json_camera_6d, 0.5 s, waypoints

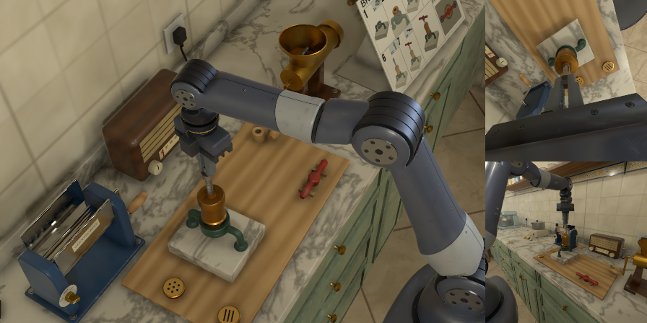R -69 10 1314, 5 64 77, 71 51 -48, 9. Base. Camera 1296, -5 -64 -77
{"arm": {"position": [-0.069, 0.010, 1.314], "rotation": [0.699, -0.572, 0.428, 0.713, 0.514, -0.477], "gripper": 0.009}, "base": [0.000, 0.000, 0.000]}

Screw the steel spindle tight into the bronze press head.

{"arm": {"position": [-0.070, 0.012, 1.314], "rotation": [0.993, 0.043, -0.107, -0.102, 0.766, -0.634], "gripper": 0.000}, "base": [0.000, 0.000, 0.001]}
